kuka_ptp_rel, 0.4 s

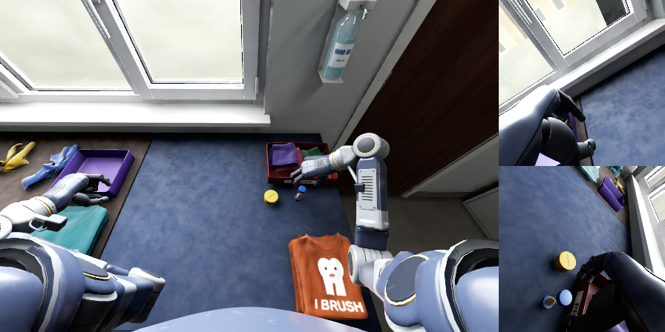R joints 44 27 -34 96 56 -108 -77, 430 -206 129, 10 0 -100, 7 100 0, 56, tips 15 11 125, 24 82 125, 6 82 125, -10 40 66, -21 39 60. L joints 67 15 2 109 56 -99 -46, 361 442 197, 34 -15 -93, -94 0 -34, 17, tips 15 -24 124, 15 -70 125, 6 -43 74, -10 -41 66, -22 -40 59. Torso joints 598. Base. Head 0 54. Camera 105 0 689, 58 0 -81, 0 -100 0

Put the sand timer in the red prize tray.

R: PTP_REL {A1 0.15, A2 -0.61, A3 -0.19, A4 -0.35, A5 -0.52, A6 0.53, A7 -0.76}
R: GRIP(56.8)
L: GRIP(16.9)
